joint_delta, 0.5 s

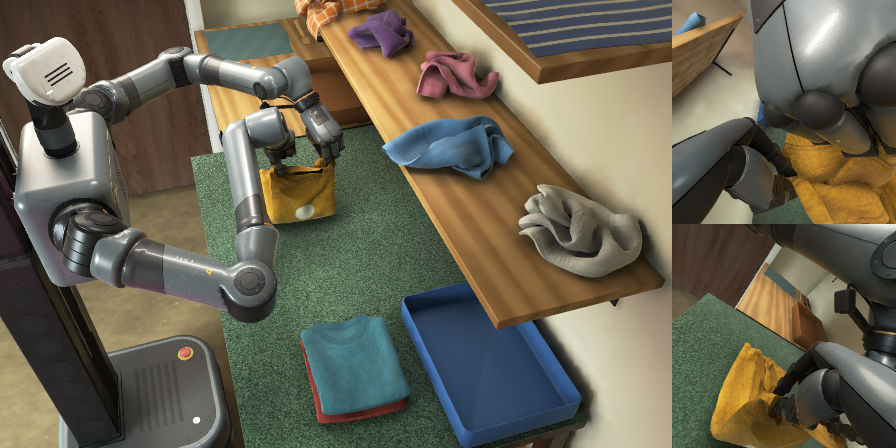R joints 64 47 -48 124 73 -71 13, 485 50 178, 9 1 -100, 33 94 4, 0, tips 15 41 123, 24 56 125, 6 45 63, -14 42 56. L joints 68 59 -52 108 89 -59 -15, 603 47 170, 19 -2 -98, -29 95 -8, 0, tips 16 -34 124, 24 -49 124, 6 -45 63, -14 -43 56. Torso joints 509. Base. Camera 275 -1099 1070, 21 70 -68, 95 -30 -2

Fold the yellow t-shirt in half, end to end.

R510426434453429523528500t503511497i499489496m500500501r500500501 L446536516490539510431500t502487496i499510495m500500500r500500500 B500500500
